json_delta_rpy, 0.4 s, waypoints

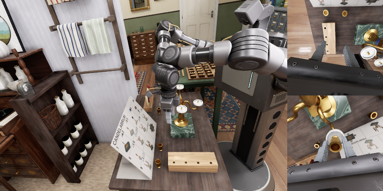R 505 -181 233, -3 1 -100, 64 76 -1, 38. L 582 68 309, -1 -1 -100, -66 -75 1, 49. Base. Camera 820 581 780, -21 -83 -51, -93 33 -15

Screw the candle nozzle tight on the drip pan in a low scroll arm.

{"right": {"position": {"x": 0.0, "y": 1.1, "z": -0.4}, "rotation": {"roll": 0.4, "pitch": -0.1, "yaw": 16.4}, "grip": 0.15}, "left": {"position": {"x": -0.1, "y": -0.1, "z": 0.1}}}
